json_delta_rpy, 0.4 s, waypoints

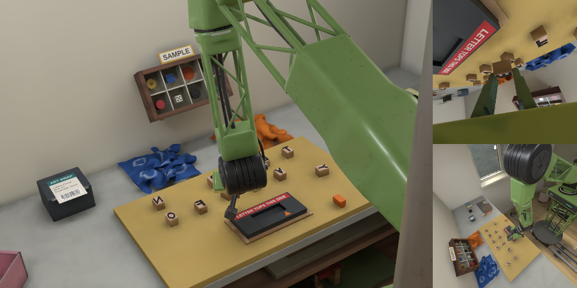R 787 92 87, 71 -12 -69, 23 97 7, 30. Base. Camera -321 430 934, 82 -22 -52, -30 -95 -7

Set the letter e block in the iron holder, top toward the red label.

{"arm": {"position": {"x": -33.0, "y": -20.6, "z": -0.2}, "rotation": {"roll": 0.8, "pitch": -0.2, "yaw": -25.7}, "grip": 0.24}, "base": {"forward": 0.0, "left": 0.2, "turn_left": 0.0}}
